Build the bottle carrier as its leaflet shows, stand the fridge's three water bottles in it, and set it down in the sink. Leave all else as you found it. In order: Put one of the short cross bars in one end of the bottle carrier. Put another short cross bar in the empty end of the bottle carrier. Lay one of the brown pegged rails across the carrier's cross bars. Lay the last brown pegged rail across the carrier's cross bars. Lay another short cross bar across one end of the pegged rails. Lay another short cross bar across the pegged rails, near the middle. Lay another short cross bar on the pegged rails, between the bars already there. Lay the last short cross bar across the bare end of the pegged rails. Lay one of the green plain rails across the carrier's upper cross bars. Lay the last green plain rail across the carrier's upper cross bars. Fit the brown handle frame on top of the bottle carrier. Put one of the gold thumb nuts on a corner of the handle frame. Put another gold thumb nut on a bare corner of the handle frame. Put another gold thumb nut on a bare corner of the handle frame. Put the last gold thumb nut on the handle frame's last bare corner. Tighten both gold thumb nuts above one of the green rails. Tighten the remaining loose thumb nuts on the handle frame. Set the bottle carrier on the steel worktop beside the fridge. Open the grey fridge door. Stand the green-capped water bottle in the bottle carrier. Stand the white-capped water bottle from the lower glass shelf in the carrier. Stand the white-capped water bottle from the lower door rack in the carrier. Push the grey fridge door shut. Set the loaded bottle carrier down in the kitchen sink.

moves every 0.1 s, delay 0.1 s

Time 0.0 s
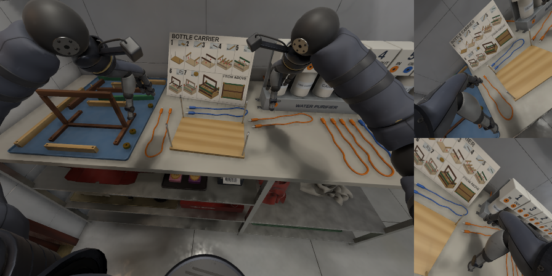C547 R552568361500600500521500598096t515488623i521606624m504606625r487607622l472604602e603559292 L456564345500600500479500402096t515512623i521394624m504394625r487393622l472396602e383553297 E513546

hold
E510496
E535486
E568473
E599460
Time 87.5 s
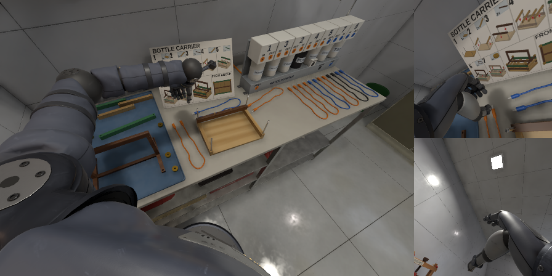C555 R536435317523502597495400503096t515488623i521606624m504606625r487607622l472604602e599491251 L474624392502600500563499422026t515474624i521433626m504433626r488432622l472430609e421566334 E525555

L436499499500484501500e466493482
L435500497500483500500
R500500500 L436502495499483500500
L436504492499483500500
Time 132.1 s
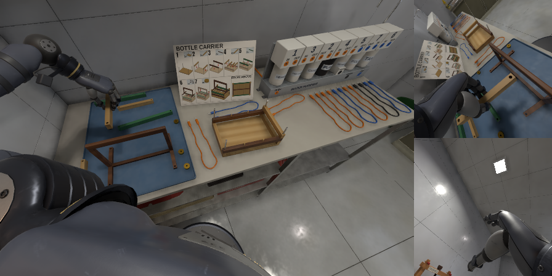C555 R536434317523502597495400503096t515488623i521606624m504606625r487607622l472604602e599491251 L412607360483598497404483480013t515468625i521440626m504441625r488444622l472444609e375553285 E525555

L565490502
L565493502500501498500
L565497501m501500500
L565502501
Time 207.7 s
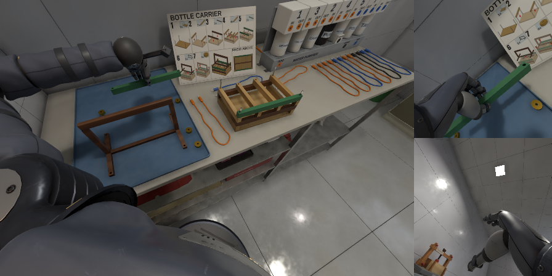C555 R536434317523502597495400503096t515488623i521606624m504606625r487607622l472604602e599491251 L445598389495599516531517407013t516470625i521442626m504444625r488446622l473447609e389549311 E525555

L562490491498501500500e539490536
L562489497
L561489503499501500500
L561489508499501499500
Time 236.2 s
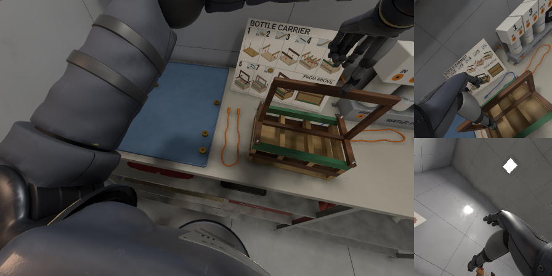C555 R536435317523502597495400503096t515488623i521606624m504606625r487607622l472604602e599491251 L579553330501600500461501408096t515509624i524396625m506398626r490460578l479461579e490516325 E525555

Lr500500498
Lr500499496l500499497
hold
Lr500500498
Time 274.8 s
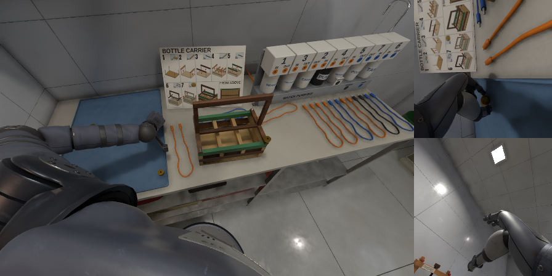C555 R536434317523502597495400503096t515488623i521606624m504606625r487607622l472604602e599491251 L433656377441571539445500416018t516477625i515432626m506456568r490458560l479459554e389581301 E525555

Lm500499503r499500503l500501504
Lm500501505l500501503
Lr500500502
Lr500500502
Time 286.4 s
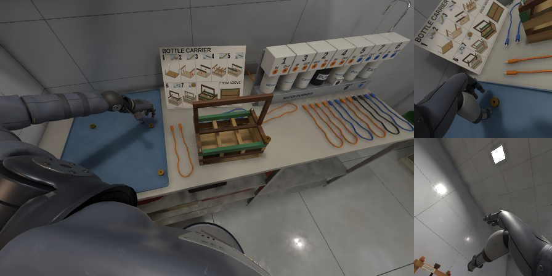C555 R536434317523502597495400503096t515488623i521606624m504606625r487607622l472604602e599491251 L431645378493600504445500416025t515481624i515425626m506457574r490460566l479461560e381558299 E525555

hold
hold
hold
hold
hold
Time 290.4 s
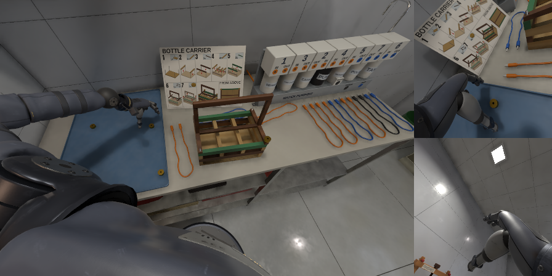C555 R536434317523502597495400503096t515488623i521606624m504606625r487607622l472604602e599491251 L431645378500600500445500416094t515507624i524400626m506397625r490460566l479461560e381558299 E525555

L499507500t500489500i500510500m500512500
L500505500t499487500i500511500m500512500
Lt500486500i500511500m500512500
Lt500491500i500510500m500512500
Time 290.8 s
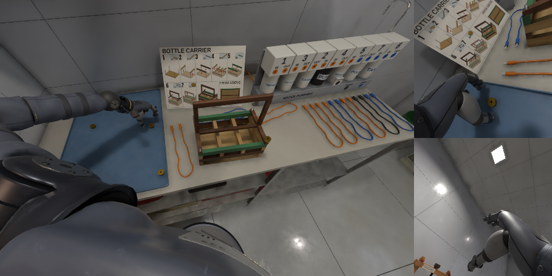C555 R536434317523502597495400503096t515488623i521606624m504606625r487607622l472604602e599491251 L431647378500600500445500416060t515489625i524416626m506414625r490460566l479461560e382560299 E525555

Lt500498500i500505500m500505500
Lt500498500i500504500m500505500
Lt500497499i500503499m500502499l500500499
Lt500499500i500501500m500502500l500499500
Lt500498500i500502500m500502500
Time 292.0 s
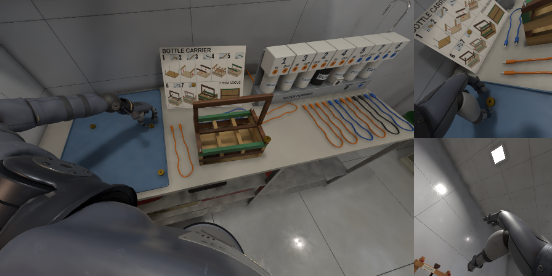C555 R536434317523502597495400503096t515488623i521606624m504606625r487607622l472604602e599491251 L431650378500600500445500416039t515480624i524426625m506427625r490460566l478461560e382561300 E525555

L501515500
L500511500
L500506500
hold
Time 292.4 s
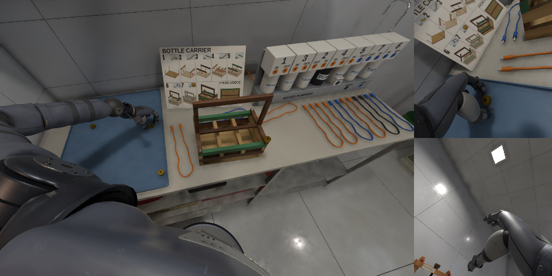C555 R536434317523502597495400503096t515488623i521606624m504606625r487607622l472604602e599491251 L431656378500600500445500416039t515480624i524426625m506427625r490460566l478461560e383565300 E525555

hold
hold
Lt500495500i500505500m500504500
hold
Li500505500m500504500
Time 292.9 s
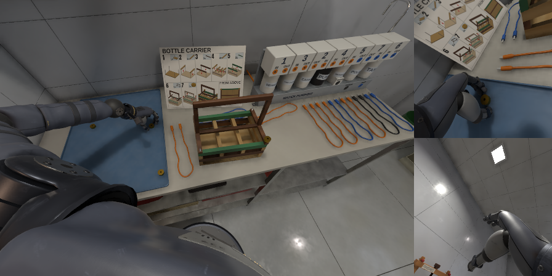C555 R536434317523502597495400503096t515488623i521606624m504606625r487607622l472604602e599491251 L431656378500600500445500416034t515478624i524429625m506429625r490460566l478461560e383566300 E525555

Lt500497500i500505500m500504500
Lt500497500i500505500m500504500
Lt500497500i500505500m500504500
Lt500496500i500505500m500504500
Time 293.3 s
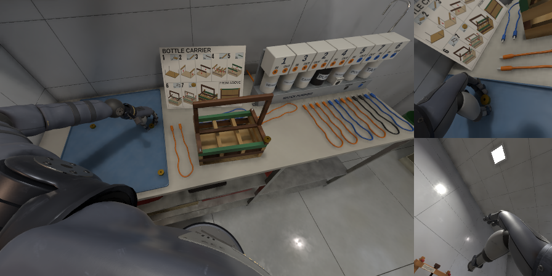C555 R536434317523502597495400503096t515488623i521606624m504606625r487607622l472604602e599491251 L431656378500600500445500416024t515474624i524435625m506434625r490460566l478461560e383566300 E525555

Lt500496500i500505500m500504500
Lt500501500i500501500m500504500
Lm500505500
Lt500496499i500504499m500500499l501500499
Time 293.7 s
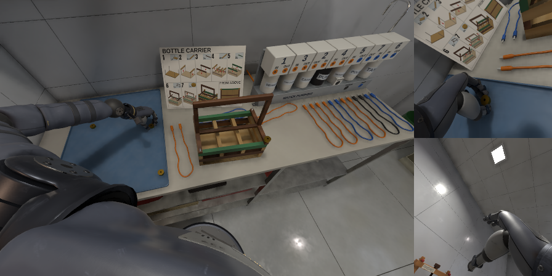C555 R536434317523502597495400503096t515488623i521606624m504606625r487607622l472604602e599491251 L431656378500600500445500416021t515474625i524438626m506438625r490460566l478461560e383566300 E525555

Lt500490498i499505499m500500499r500500498l501500497
Lt500493499i500504499m500499500r500500497
Lm500501500l500500497
Lr499500497
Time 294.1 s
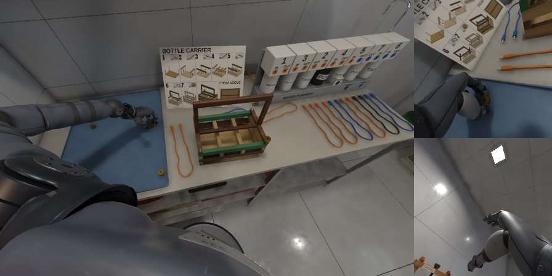C555 R536434317523502597495400503096t515488623i521606624m504606625r487607622l472604602e599491251 L431656378500600500445500416019t514472624i524439626m506437625r491460563l479461557e383566300 E525555

Lt501495499m500502499l500499498
Lr500499498
L501496500t502494499l500499499
L501488500i499504499r500499499
L510478500500503500500l500500499
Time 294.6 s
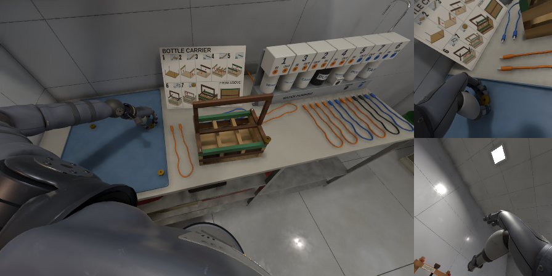C555 R536434317523502597495400503096t515488623i521606624m504606625r487607622l472604602e599491251 L431656378500600500445500416019t515472624i525439626m506438625r490459561l479460555e383566300 E525555

L527470500500509500500r500499499
L542468501500513500500
L551471501500515500500r500500499
L555475501500517500500t501493498
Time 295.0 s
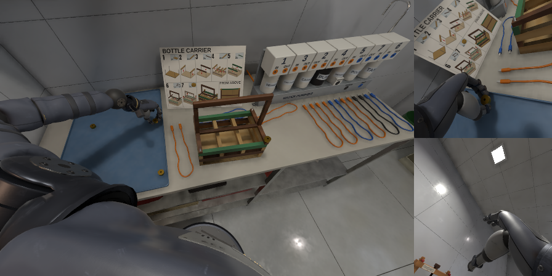C555 R536434317523502597495400503096t515488623i521606624m504606625r487607622l472604602e599491251 L441645378500600500437500423019t515472624i524439626m506438625r490458560l478460554e383564301 E525555

L557476501500518500500m500502499l500499499
L557476501500517500500r500500499e523520522
L556476501500517500500i498505498
L557478501500518500500
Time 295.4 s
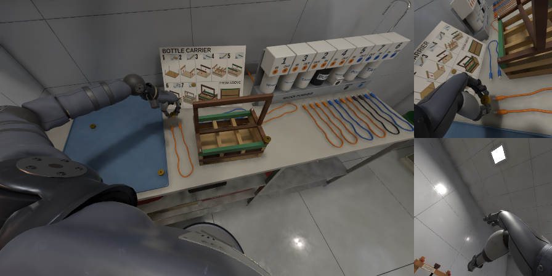C555 R536434317523502597495400503096t515488623i521606624m504606625r487607622l472604602e599491251 L465635379500600500419500441018t516472624i525439626m506438625r490458559l478459553e391573309 E525555

L558480500500518499500
L558482501500517499500
L558484501500517500500r500499499l501500499
L559486501500518500500
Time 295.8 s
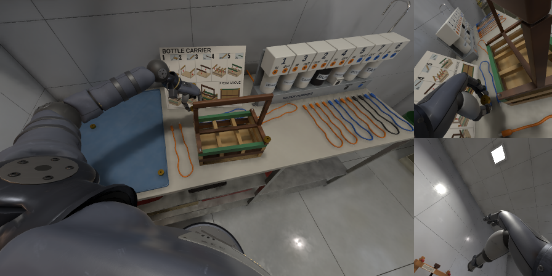C555 R536434317523502597495400503096t515488623i521606624m504606625r487607622l472604602e599491251 L489626379500600500407500464019t516472624i523439625m506438625r490458558l478459553e407581321 E525555

L560487501500519500500
L560489501500519500500
L561491501501518500500
L561493500501518500500
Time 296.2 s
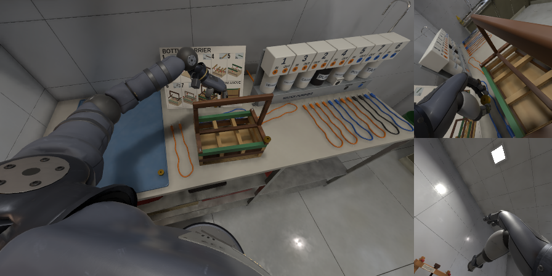C555 R536434317523502597495400503096t515488623i521606624m504606625r487607622l472604602e599491251 L515621380500600500400500491019t516472624i523439625m506438625r490457558l479459552e430583332 E525555

L560493500500518500500
L559493501500518499500
L557494502501517499500
L545500500501514500500
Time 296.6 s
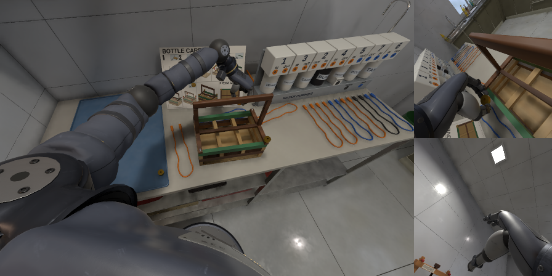C555 R536434317523502597495400503096t515488623i521606624m504606625r487607622l472604602e599491251 L540618380500600500402500518019t516472624i523439625m506438625r490457558l479459552e459579337 E525555

L526508500500508500500
L510511500500503500500
Lt500493499
L499501501
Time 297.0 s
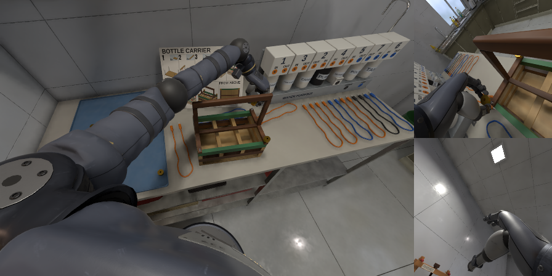C555 R536434317523502597496400503096t515488623i521606624m504606625r487607622l472604602e598491251 L553620381500600500405500531019t516472624i523439625m506438625r490457558l479459552e477573335 E525555

hold
hold
hold
hold
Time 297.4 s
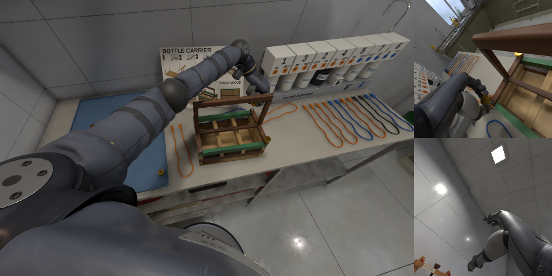C555 R536434317523502597495400503096t515488623i521606624m504606625r487607622l472604602e599491251 L553620381500600500405500531019t515472624i523439625m506438625r490457558l479459552e478573335 E525555

hold
hold
hold
L500504499
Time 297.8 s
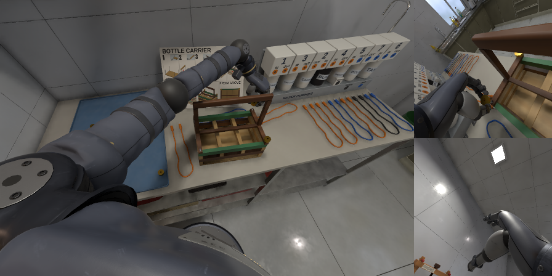C555 R536434317523502597495400503096t515488623i521606624m504606625r487607622l472604602e599491251 L553620381500600500405500531019t515472625i523439625m506438625r490457558l479459552e478573335 E525555

L500509499
L499510499
L499508499
L499506500
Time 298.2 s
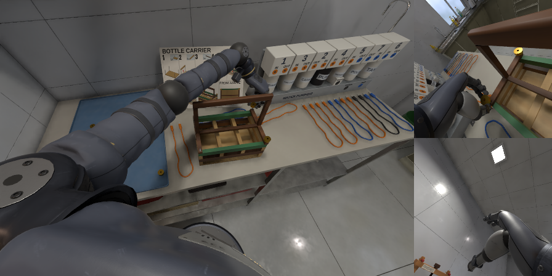C555 R536434317523502597495400503096t515488623i521606624m504606625r487607622l472604602e599491251 L553623380500600500405500531019t515472625i523439625m506438625r490457558l479459552e478575334 E525555

L500505500
L500504499
L500504499
hold
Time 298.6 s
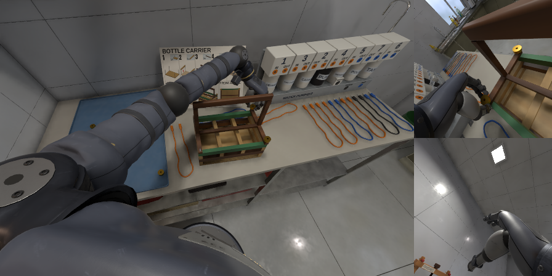C555 R536434317523502597495400503096t515488623i521606624m504606625r487607622l472604602e599491251 L553625380500600500405500531019t515472625i523439625m506438625r490457558l479459552e478576334 E525555

hold
hold
hold
Lt500496499i500502499m500501500
Lt500499500i500499500m500500501
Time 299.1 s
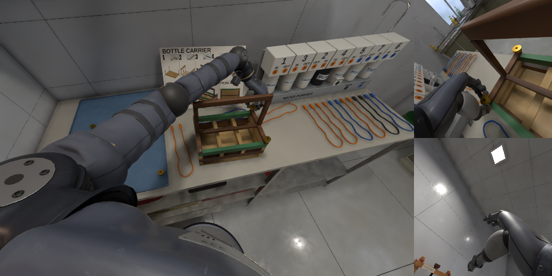C555 R536434317523502597495400503096t515488623i521606624m504606625r487607622l472604602e599491251 L553626380500600500405500531019t515472625i523439625m506438624r490457558l479459552e478576334 E525555

Lt500501500i500498500m500498500
Lt500503500i500497500m500497500
Lt500504500i500497500m500496500
Lt500507500i500491500m500492500r500500502l500501502
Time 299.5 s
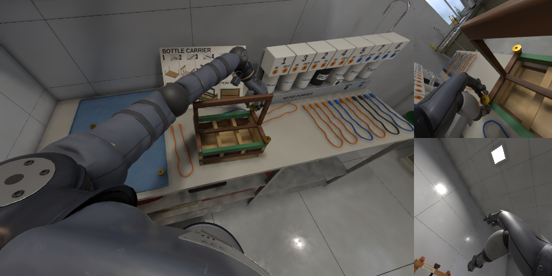C555 R536434317523502597495400503096t515488623i521606624m504606625r487607622l472604602e599491251 L553626380500600500405500531023t515474625i524436625m506436625r490457558l479459552e478576334 E525555

Li500491500m500492500r500500503
Lr500502506l500501505
Lt500501500l500501504
Lr499500502l500501504
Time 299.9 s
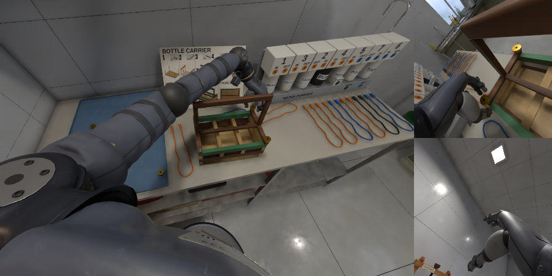C555 R536434317523502597495400503096t515488623i521606624m504606625r487607622l472604602e599491251 L553626380500600500405500531038t515480625i524427625m506427625r490458561l479460555e478576334 E525555

Lr500500502l500500502
Lr500500502
Ll501500501
Lr500501501
Le505506497
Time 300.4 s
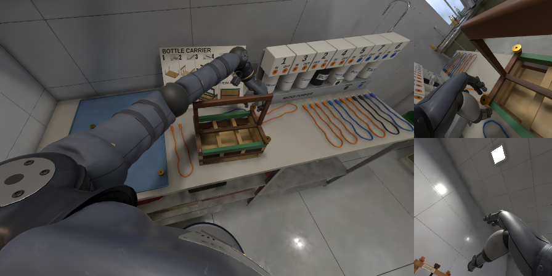C555 R536434317523502597495400503096t515488623i521606624m504606625r487607622l472604602e599491251 L553626380500600500405500531039t515480625i524426625m506427625r490459565l479461559e478576334 E525555

Le508510494
hold
Le506507495
L499497500
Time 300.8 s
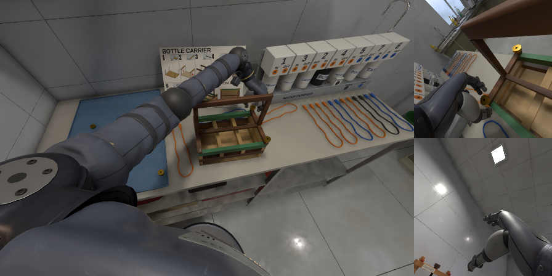C555 R536434317523502597495400503096t515488623i521606624m504606625r487607622l472604602e599491251 L553626380500600500405500531039t515480625i524426625m506427625r490460566l479461559e480579332 E525555

L497490499e500505498
L488488499500497501500
L468490499500492501500
L446500500499488501500
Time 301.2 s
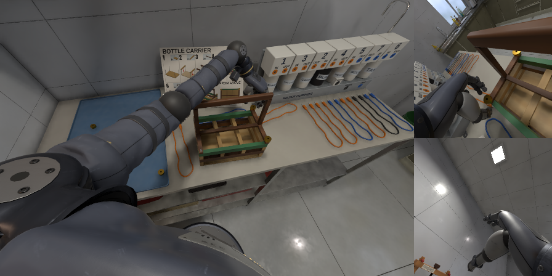C555 R536434317523502597496400503096t515488623i521606624m504606625r487607622l472604602e598491252 L550619381501600502404500528039t515480625i524426625m506427625r490460566l479461559e478581333 E525555

L500502505499500499500
hold
hold
L496506503499500501500
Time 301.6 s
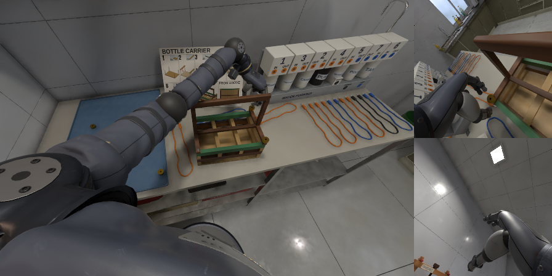C555 R536434317523502597496400503096t515488623i521606624m504606625r487607622l472604602e598491252 L550618382502600503404501528039t515480625i524426625m506427625r490460566l479461559e476582333 E525555

hold
L499500503500500500500
L499497503
L498494503
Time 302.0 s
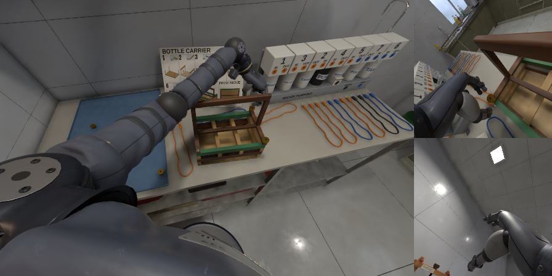C555 R536434317523502597495400503096t515488623i521606624m504606625r487607622l472604602e598491252 L550617381501600503404500528039t515480625i524426625m506427625r490460566l479461559e476582333 E525555

L499493502
L500494500
L501497498
hold
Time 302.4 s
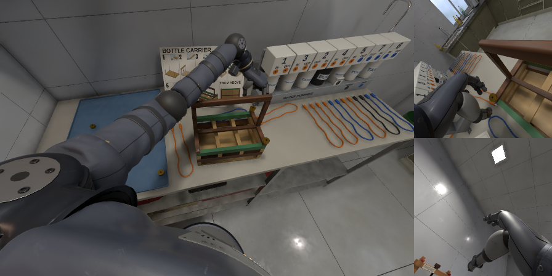C555 R536434317523502597495400503096t515488623i521606624m504606625r487607622l472604602e599491251 L550615381501600503404501528039t515480625i524426625m506427625r490460566l479461559e476581333 E525555

hold
hold
L500500500e495496503
Le490490507
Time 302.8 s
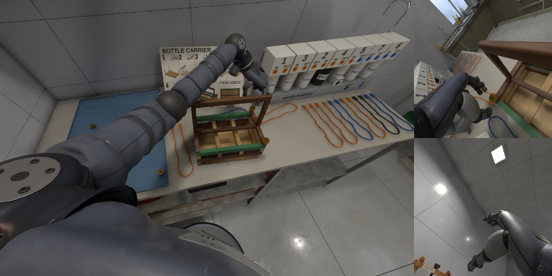C555 R536434317523502597495400503096t515488623i521606624m504606625r487607622l472604602e599491251 L550615381501600502404501528039t515480625i524426625m506427625r490460566l479461559e476581332 E525555

Le488487508
Le488486508
Le489485508
Le491485507
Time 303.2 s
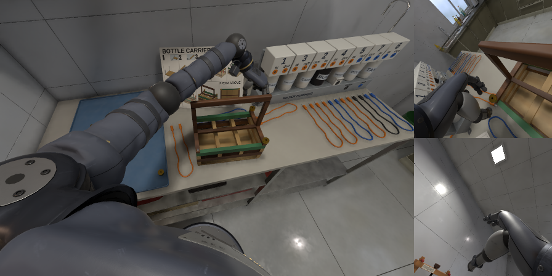C555 R536434317523502597495400503096t515488623i521606624m504606625r487607622l472604602e599491251 L550615381501600503404500528039t515480625i524426625m506427625r490460566l479461559e472576336 E525555

R500500500 Le492484506
Le493483506
Le494484505
Le496482505
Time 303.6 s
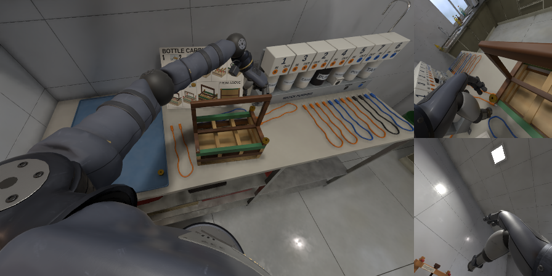C555 R536434317523502597495400503096t515488623i521606624m504606625r487607622l472604602e599491251 L550615381501600503404500528039t515480625i524426625m506427625r490460566l479461559e468569338 E525555

Le497482504
Le497482503
Le500484503
Le500483502
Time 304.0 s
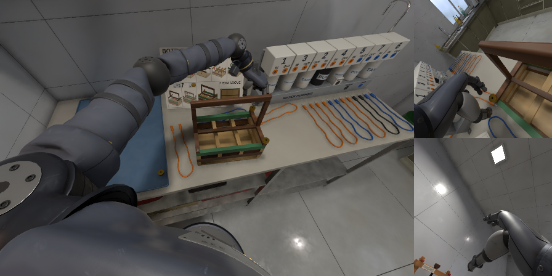C555 R536434317523502597495400503096t515488623i521606624m504606625r487607622l472604602e599491251 L550615381501600503404500528039t515480625i524426625m506427625r490460566l479461559e466562340 E525555

hold
hold
hold
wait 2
Le499507499
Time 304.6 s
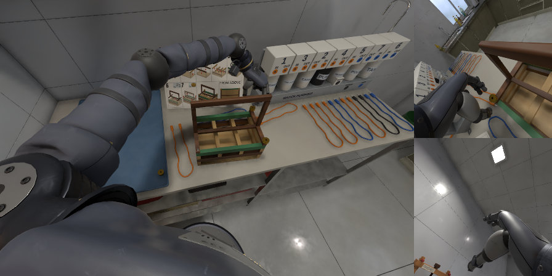C555 R536434317523502597495400503096t515488623i521606624m504606625r487607622l472604602e599491251 L550615381501600502404501528039t515480625i524426625m506427625r490460566l479461559e467557341 E525555

Le501515499
Le501518498
Le501517497
Le502518496
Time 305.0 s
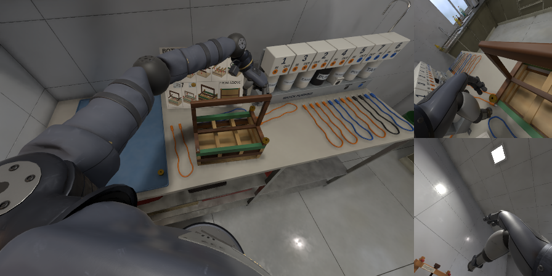C555 R536434317523502597495400503096t515488623i521606624m504606625r487607622l472604602e599491251 L550615381501600502404501528039t515480625i524426625m506427625r490460566l479461559e467562340 E525555

Le505518496
Le505517495
Le506516495
Le508517494
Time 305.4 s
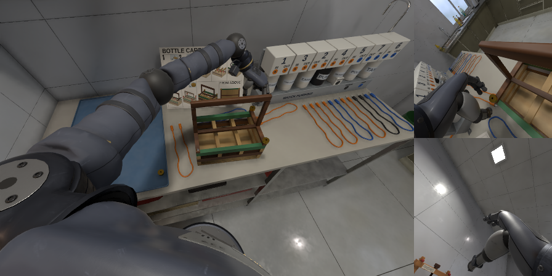C555 R536434317523502597495400503096t515488623i521606624m504606625r487607622l472604602e599491251 L550615381501600502404501528039t515480625i524426625m506427625r490460566l479461559e468570338 E525555

Le509516493
Le510515493
Le511515492
L499500500e510514492
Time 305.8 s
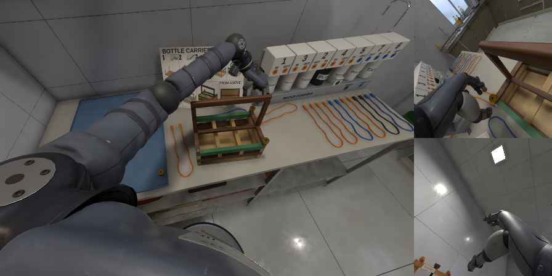C555 R536434317523502597495400503096t515488623i521606624m504606625r487607622l472604602e599491251 L550615381501600502404501528039t515480625i524426625m506427625r490460566l479461559e472577335 E525555

L492501500500498500500e498514495
L482503499500496500500e483516497
L464506500500492500500e466524496
L449508500500489500500
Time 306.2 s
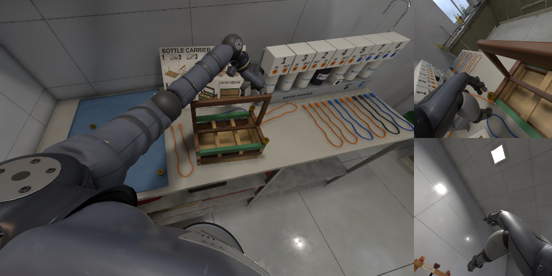C555 R536434317522502597495400503096t515488623i521606624m504606625r487607622l472604602e598491251 L546615381501600502403501525039t515480625i524426625m506427625r490460566l479461559e470583333 E525555

L440511500500487500500
L438511499499486500500
L438511499499486500500
L438510499499486500500
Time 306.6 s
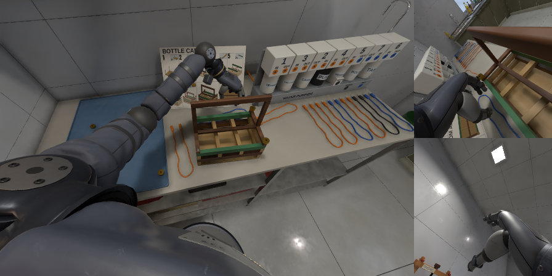C555 R536435317522502597495400503096t515488623i521606624m504606625r487607622l472604602e599491251 L523620381501600503400501507039t515480625i524426625m506427625r490460566l479461559e448595329 E525555

L438511499499486500500
L437511499499486500500
L437511499499486500500
L438511499500486500500
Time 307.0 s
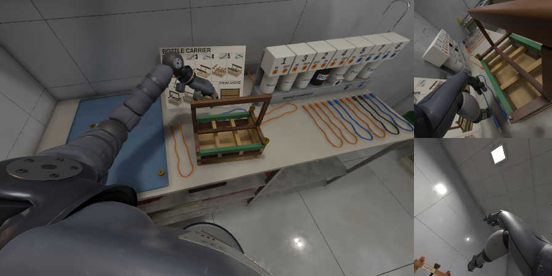C555 R536434317522502597495400503096t515488623i521606624m504606625r487607622l472604602e599491251 L496624380501600502401501486039t515480625i524426625m506427625r490460566l479461559e425599320 E525555

L438511499500486501500
L438510499499486501500
L437510499499486500500
L437511499499486500500
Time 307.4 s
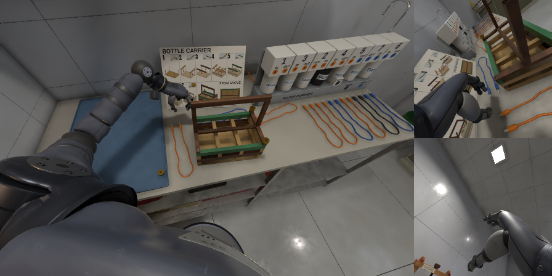C555 R536434317522502597495400503096t515488623i521606624m504606625r487607622l472604602e599491251 L470629380500600502406501465039t515480625i524426625m506427625r490460566l479461559e406598308 E525555

L437511499500486500500
L438511499500486500500e475493472
L438511499499486501500e481496474
L438511499499485501500
